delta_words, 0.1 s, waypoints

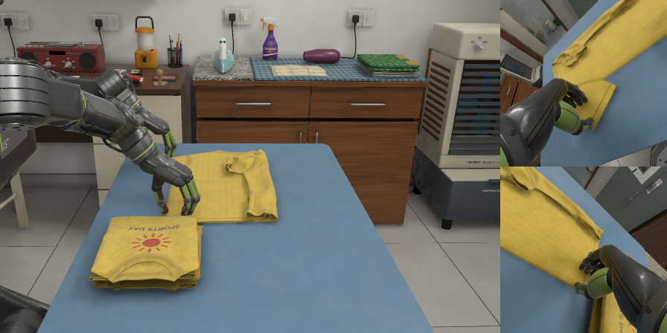R -154 495 982, -1 100 0, 100 1 5, 27, tips 15 26 124, 21 68 125, 4 68 125, -12 69 122, -27 70 109. L -248 493 1277, -1 100 0, -100 -1 -5, 34, tips 15 -22 124, 21 -71 126, 4 -72 126, -12 -72 122, -28 -74 109. Base. Camera 517, 1 37 93, 100 -2 0

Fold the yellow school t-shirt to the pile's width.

R down 9 tipaway 0 close 1t500500500i500500500m500500500l500500500 L down 9 away 1 tipaway 0t500500500i500500500m500500500r500500500l500500500 B501500500
